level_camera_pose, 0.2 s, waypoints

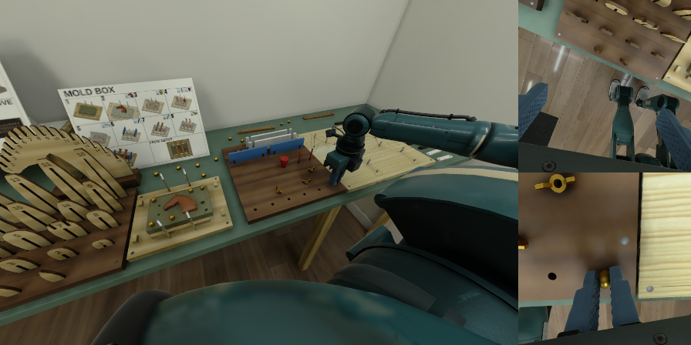R 250 409 399, 1 100 -1, 86 0 51, 12. L -490 133 96, 0 100 0, 85 0 52, 110. Base. Head -31 43. Camera 430, 0 68 73, 100 0 0
R562602350501600499586500551012 L377533274500600500585500552110 B500500500 E500500

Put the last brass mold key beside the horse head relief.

R558596349500600499586500550000 E501500
